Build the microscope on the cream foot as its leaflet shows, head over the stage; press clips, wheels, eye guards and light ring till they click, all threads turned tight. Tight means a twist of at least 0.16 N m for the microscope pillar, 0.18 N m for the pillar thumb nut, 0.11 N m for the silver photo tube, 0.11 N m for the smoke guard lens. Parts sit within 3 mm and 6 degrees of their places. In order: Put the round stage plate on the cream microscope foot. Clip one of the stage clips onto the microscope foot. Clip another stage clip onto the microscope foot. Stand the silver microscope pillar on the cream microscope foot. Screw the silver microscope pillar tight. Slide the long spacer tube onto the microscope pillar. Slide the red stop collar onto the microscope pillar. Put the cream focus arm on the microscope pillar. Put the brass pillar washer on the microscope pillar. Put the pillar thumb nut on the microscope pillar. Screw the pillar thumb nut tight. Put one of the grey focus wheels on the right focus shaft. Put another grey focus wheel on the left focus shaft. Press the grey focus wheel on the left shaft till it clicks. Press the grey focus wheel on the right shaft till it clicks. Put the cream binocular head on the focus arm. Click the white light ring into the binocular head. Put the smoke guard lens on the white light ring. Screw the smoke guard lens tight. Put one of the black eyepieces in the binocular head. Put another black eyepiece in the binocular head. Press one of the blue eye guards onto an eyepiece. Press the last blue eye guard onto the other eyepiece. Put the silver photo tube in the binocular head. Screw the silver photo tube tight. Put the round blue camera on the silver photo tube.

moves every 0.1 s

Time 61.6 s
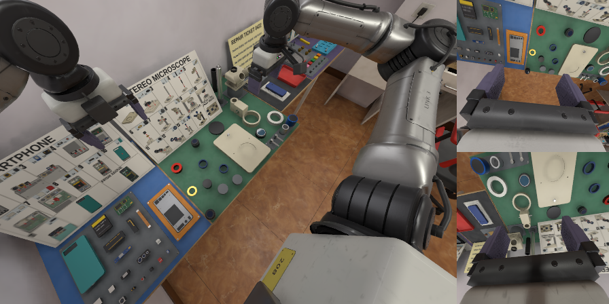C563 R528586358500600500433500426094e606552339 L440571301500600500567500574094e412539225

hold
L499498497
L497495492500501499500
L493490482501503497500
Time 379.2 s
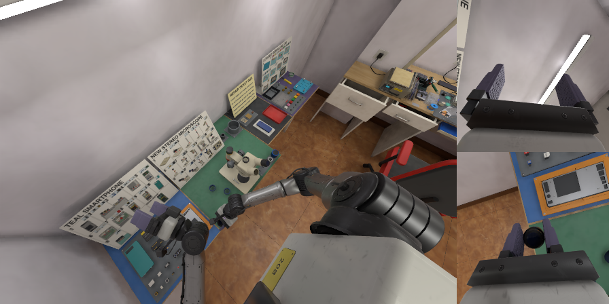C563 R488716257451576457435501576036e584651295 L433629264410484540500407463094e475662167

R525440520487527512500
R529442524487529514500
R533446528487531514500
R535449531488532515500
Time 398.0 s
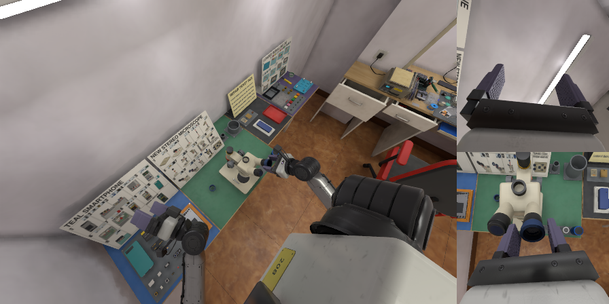C563 R546666320443571542549488586050e615641232 L433629264410484540500407463094e475662168

R514491481
R513502470501499499500
R508515460501497498506e505474460
R498526455504491493500e502477464
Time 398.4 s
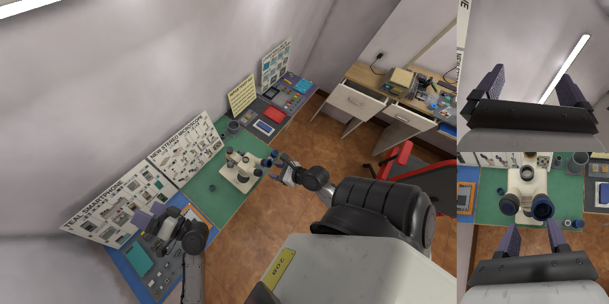C563 R551666309444571542547487587050e618632220 L433629264410484540500407463094e475662168

R490532456506484488500
R482532463508475483500
R478529469508468479500
R477525476506463478500
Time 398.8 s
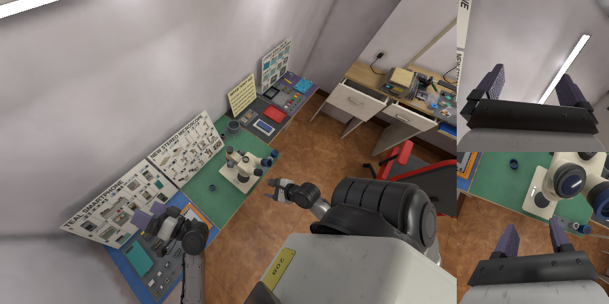C563 R544679293449580532512470595056e619629216 L433628264410484540500407463094e475662168

R478522480504462479500
R479520483503461480500e508520556
R478520485502460481500e502522562
R476520487502460483500e493524564
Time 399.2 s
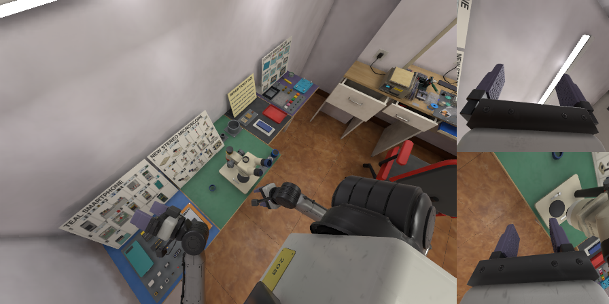C563 R535688285462592512452470582056e621637236 L433628264410484540500407463094e475662168

R473521489502460485500
R469523491505459486500
R464524494508460488500
R457527497513463491500
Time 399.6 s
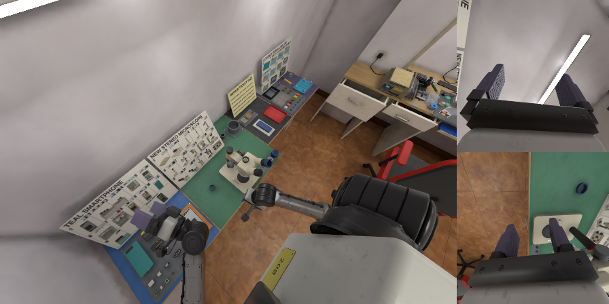C563 R525696281476597502414478546056e611648258 L433628264410484540500407463094e475662168

R451530502519468494500
R447532508523474496500
R446532514524480496500e448519513
R447532520522483495500e445516515
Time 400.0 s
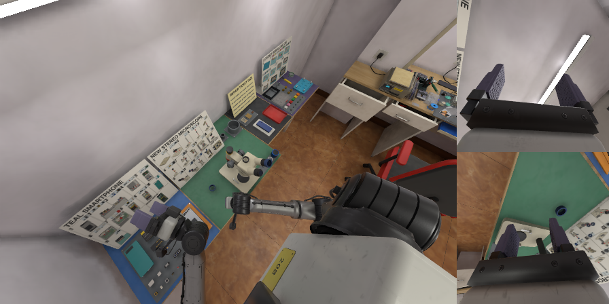C563 R502711284482595524402482495056e591657267 L433628264410484540500407463094e475662168

R449532526519483493500e443512518
R453531533513484491500e443507522
R458530538508487491500e446502525
R466528539504492494500
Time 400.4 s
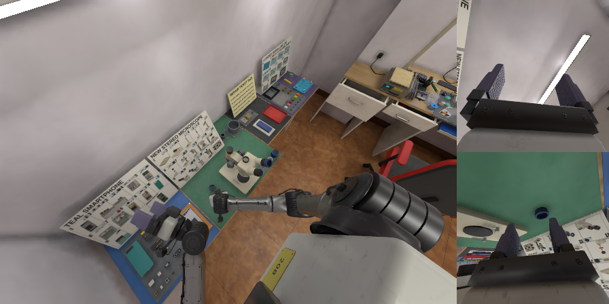C563 R482724297486591540404498471056e567660275 L433628264410484540500407463094e475662168

R475526535501496498500
R485519524
R493512513499500500500
R498506504
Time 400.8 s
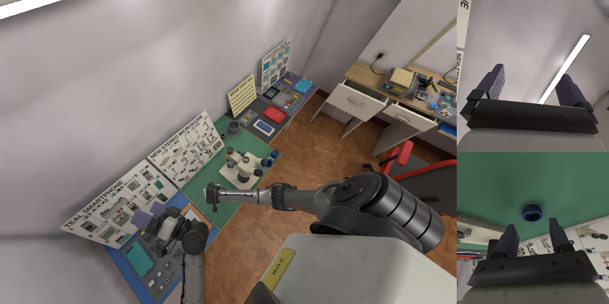C563 R474732307486590540406500467056e556659280 L433628264410484540500407463094e475662168

R500502501
hold
hold
hold
R500504502
